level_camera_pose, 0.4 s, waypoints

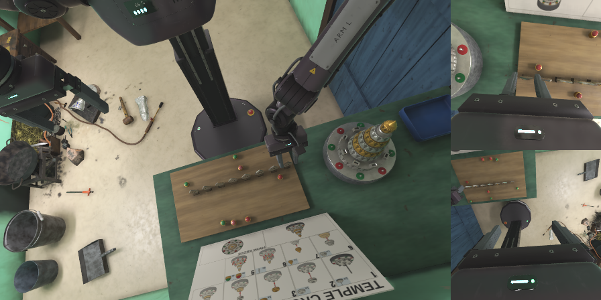R -358 322 198, 0 100 0, -97 0 -24, 110. L 66 710 189, 10 91 -39, -97 0 -25, 36. Base. Camera 778, -18 93 32, 98 19 0
R410580299500600500403500476110 L516677297510591461403500475036 B500500500

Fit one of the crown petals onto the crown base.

L516684297510591461403500476036
